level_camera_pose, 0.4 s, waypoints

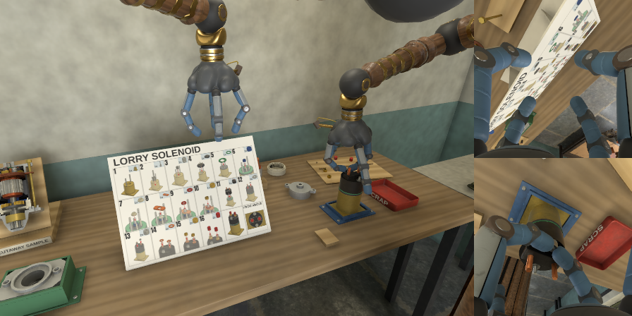R 349 430 781, 7 100 0, 100 -7 7, 6, tips 0 -12 161, 132 0 169, -1 14 163, -134 0 166. L -64 250 713, 0 100 0, 99 0 16, 83, tips 0 51 179, 52 0 179, 0 -51 178, -52 0 179. Base. Camera 569, -1 43 90, 100 3 0
R587607445507600500600493507006t500500500i500500500m500500500r500500500 L484562428500600500599500516083t500500500i500500500m500500500r500500500 B500500500

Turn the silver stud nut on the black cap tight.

R587608445511599499599489492008t500498500i504500496m500501500r497500498 Li499500500
